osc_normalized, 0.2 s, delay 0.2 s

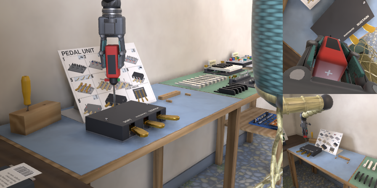R 656 49 253, 0 0 -100, -83 -56 0, 42. Camera -124 826 432, 62 -74 -26, -76 -65 0

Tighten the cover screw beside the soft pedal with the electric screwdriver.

[-0.004, 0.058, -0.043, -0.001, 0.004, -0.004, 0.44]
